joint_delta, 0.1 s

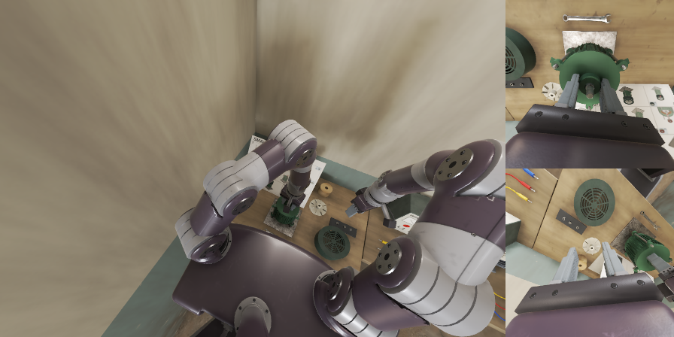R joints 12 17 24 112 0 26 -51, 382 -258 300, 0 0 -100, -63 78 0, 46. L joints -34 39 25 100 0 15 18, 362 -11 189, 0 0 -100, 28 96 0, 39. Torso joints 902. Base. Camera 8 26 947, 52 22 -83, 38 -92 0

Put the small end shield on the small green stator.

R500502499497500503500500 L500511502492501495499481 B500500500
